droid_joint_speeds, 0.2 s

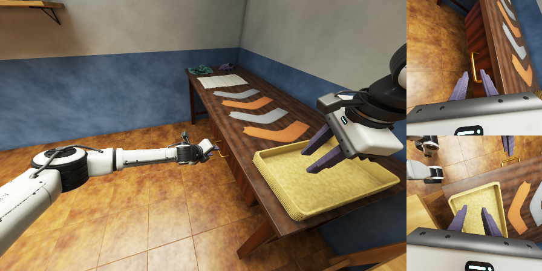R joints 141 66 -125 126 104 -85 -26, 385 -293 988, 17 -3 -98, 97 -17 17, 44. L joints 69 18 -101 77 28 -29 -56, 626 -53 755, 61 -48 -62, 18 -68 71, 37. Torso joints 310. Base. Head 0 42. Camera 154 0 1286, 74 0 -67, 0 -100 0

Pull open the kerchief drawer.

[0.00, 0.00, 0.00, 0.00, 0.00, 0.00, 0.00, 0.66, -0.03, -0.15, -0.04, -0.29, 0.06, 0.14, -0.05, 0.74, 0.000, 0.000, 0.000, 0.00, 0.00, 0.00]
